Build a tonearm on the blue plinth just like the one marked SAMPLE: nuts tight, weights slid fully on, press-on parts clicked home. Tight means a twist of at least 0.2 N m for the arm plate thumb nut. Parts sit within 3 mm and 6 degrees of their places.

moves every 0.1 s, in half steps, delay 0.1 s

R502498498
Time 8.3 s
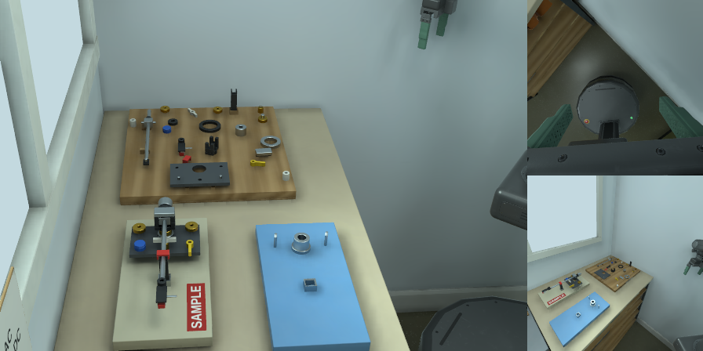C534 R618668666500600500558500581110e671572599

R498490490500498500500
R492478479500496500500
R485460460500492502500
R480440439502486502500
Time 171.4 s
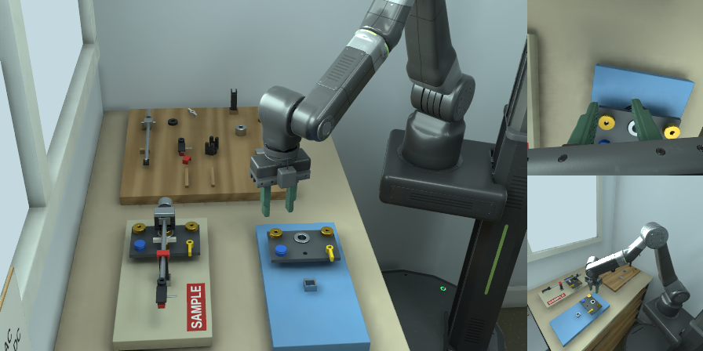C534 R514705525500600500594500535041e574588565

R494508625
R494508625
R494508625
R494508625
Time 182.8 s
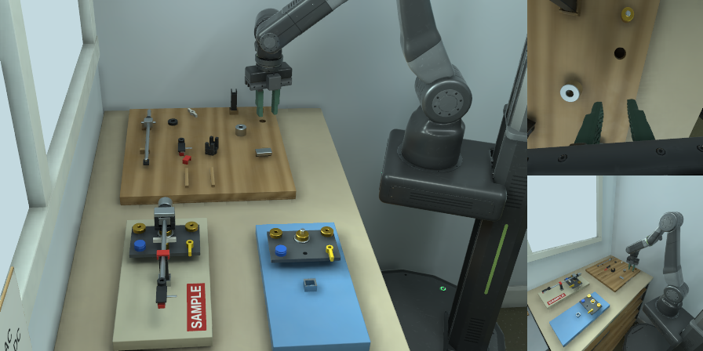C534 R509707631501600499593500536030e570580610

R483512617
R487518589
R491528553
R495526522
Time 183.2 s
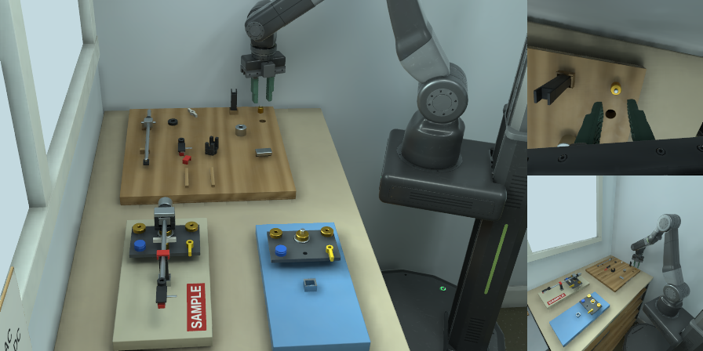C534 R506711654501600499593500537030e561585623

hold
R502500500
hold
hold
hold
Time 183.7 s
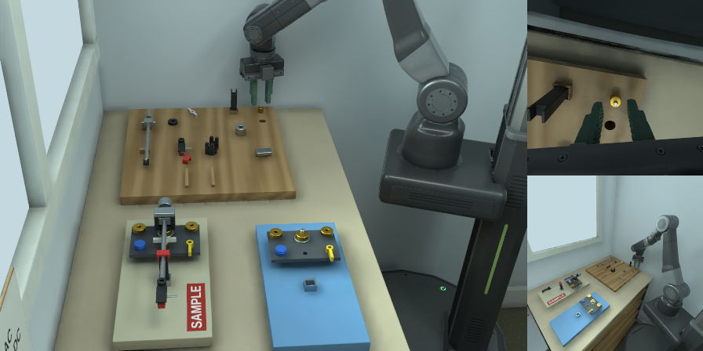C534 R506713655500600500593500537030e560586624

R502514500
R504528501
R502530500
R502522500
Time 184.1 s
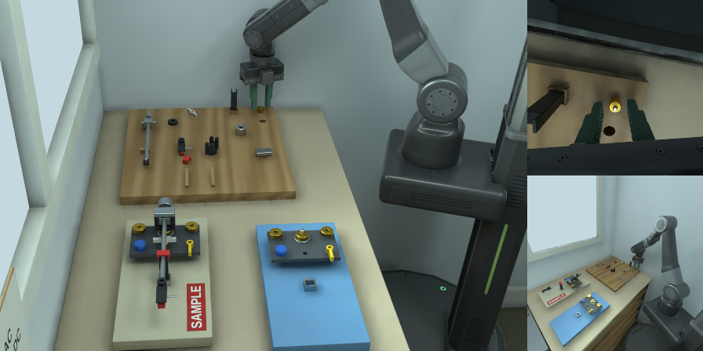C534 R506717655501600500593499537030e558588624

R502512500
hold
hold
R502498498500500502470
hold
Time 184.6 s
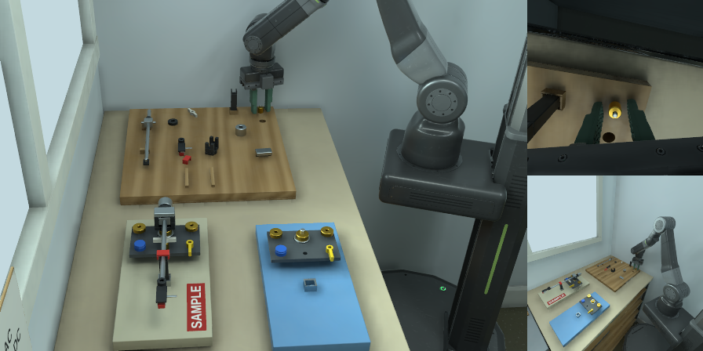C534 R506719655500600500593500537030e556589625

hold
hold
hold
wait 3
R500476498
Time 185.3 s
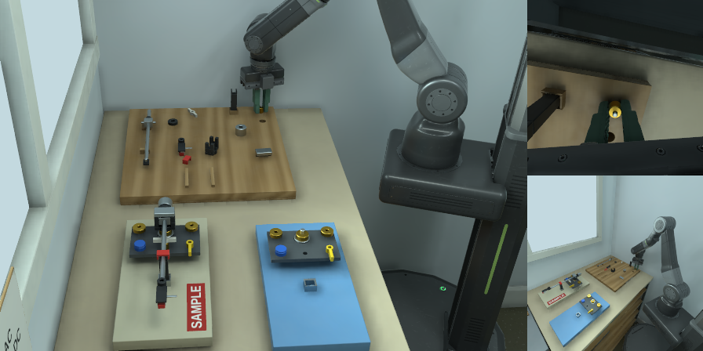C534 R506719655500600500593500537015e556589625

R502454492
R507444467
R511446437500498500500
R514462405500496500500
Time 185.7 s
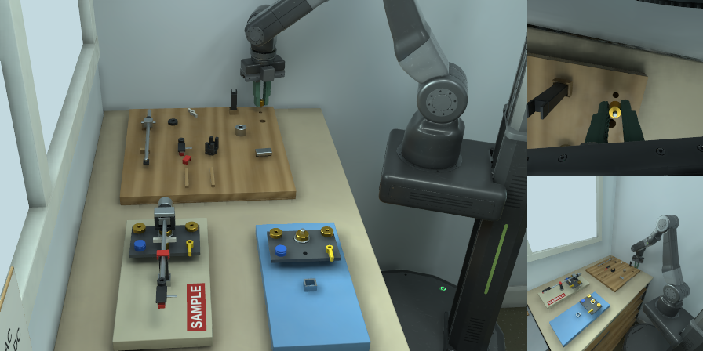C534 R506712652500600500593501537015e562585622

R518482383500494498500
R518490375500494500500
R521492374498494500500
R521492372498494500500
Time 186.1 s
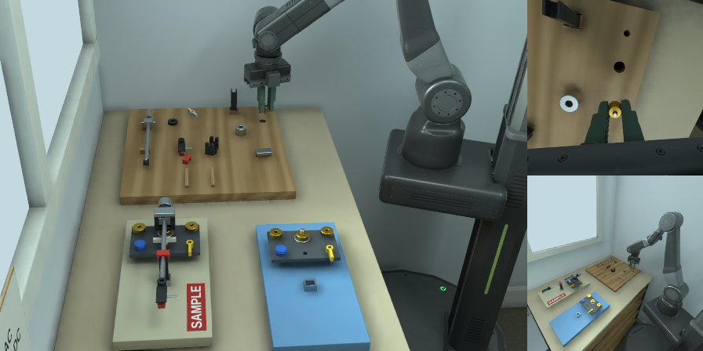C534 R509706628500600501592500540015e570580610

R519492371498494500500
R521492374498494500500
R521492374498494500500
R519492373498494502500
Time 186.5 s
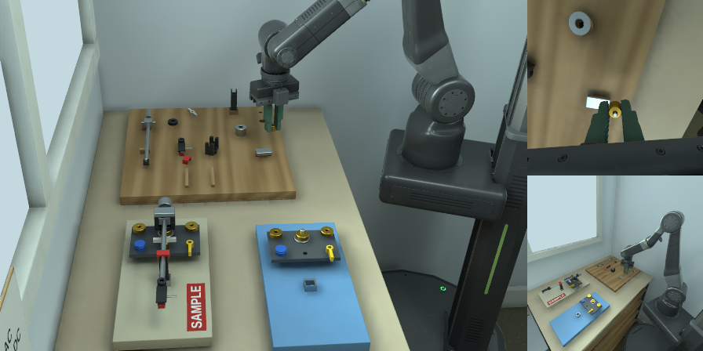C534 R514704597500600500590500545015e577578597

R519492373498494502500
R519492373498496500500
R519492373498496500500
R519492371498494500500
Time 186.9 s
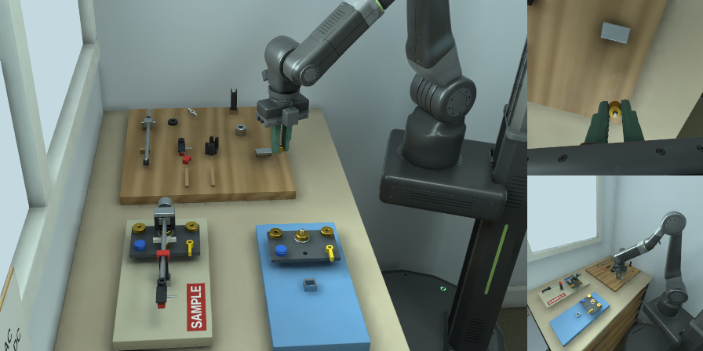C534 R518703570500600500588500548015e580578587

R519492373498494500500
R519494373498494500500
R519492373498494500500
R519492373498494500500
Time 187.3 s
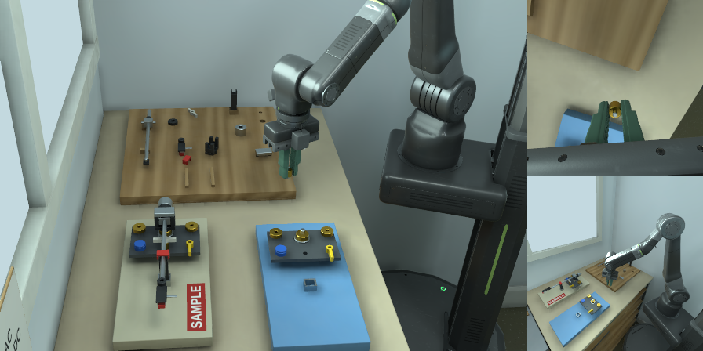C534 R521701545500600500586500551015e581580578

R519492373498494500500
R517492373
R516494375498496500500
R516496387498494500500
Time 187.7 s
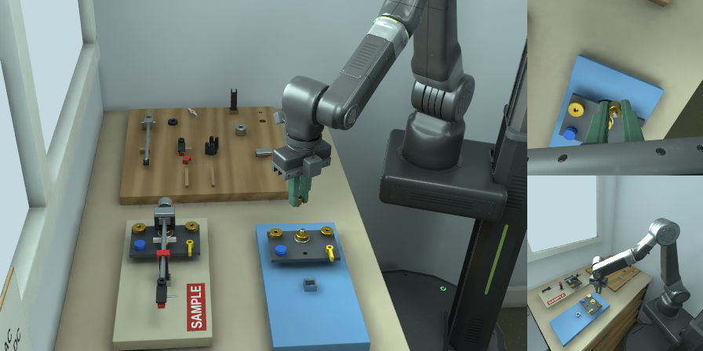C534 R525700517500600500584500555015e582585565

R514500403
R511514439500498500500
R506526471500498500500
R500518492
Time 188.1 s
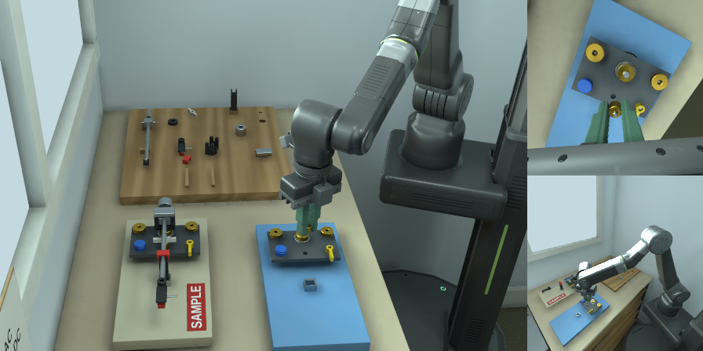C534 R528701497500600500582500557015e581592553

hold
hold
R502498502
hold
